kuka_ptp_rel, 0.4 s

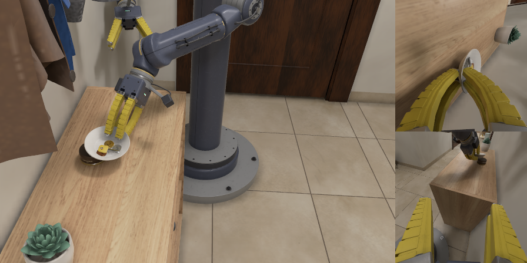R joints -38 14 -2 119 69 -32 130, 304 -183 91, 75 48 -46, 54 -84 -1, 110. L joints 22 -8 -26 63 149 49 118, 711 -20 47, 74 -11 -67, 68 11 73, 4. Camera 1368 413 653, -76 -25 -60, -34 94 4

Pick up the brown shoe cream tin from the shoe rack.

L: PTP_REL {A1 -1.37, A2 3.20, A3 -3.56, A4 3.65, A5 1.16, A6 -4.83, A7 -0.64}
L: GRIP(0.0)
